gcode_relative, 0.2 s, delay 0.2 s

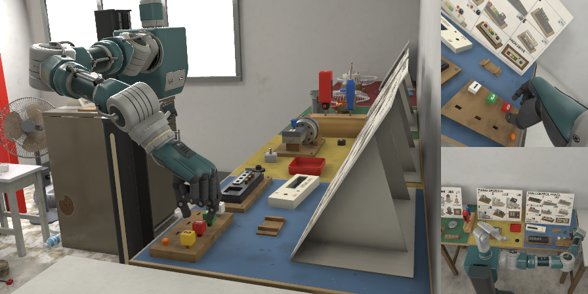R 471 -621 65, 0 1 -100, 100 2 0, 18, tips 15 24 125, 15 70 126, 6 44 75, -10 40 66, -21 39 59. Camera 824 -1332 383, -38 89 -24, 92 38 -6

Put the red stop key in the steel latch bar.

G91 G1 X-0.2 Y0.4 Z-2.5 A0.0 B0.0 C0.0 S17.1
